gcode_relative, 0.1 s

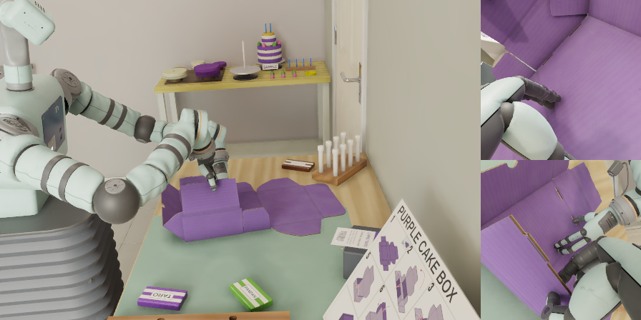R 510 -107 933, 27 -29 -92, -2 95 -31, 0, tips 14 25 92, 17 36 89, 5 38 53. L 522 59 812, 2 -4 -100, -20 98 -5, 81, tips 14 7 102, 18 -89 104, 3 -90 105. Base. Camera 553 -1315 1533, 2 92 -40, 100 -6 -8

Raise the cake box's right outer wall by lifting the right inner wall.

T1 G91 G1 X0.0 Y0.0 Z0.0 A0.0 B0.0 C0.0 S29.9
T1 M100 (thumb) -1.2 -16.3 4.4
T1 M100 (index) -1.1 25.0 4.4
T1 M100 (middle) -1.0 18.9 20.5
T2 G91 G1 X0.0 Y0.0 Z0.0 A0.0 B0.0 C0.0 S80.3
